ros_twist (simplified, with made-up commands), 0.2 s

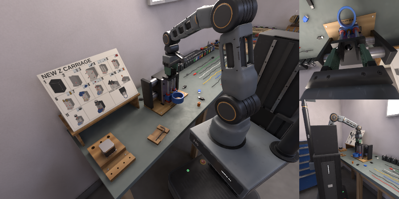R 80 -420 247, -1 0 -100, 95 33 -1, 56. Base. Camera 509 241 637, -30 -74 -61, -90 43 -8

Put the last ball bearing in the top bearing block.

twist: {linear: {x: -0.068, y: -0.020, z: 0.132}, angular: {x: 0.04, y: 0.17, z: 0.32}}
gripper: {position: 0.053}
cmd_vel: {linear: {x: 0.000, y: 0.000}, angular: {z: 0.00}}
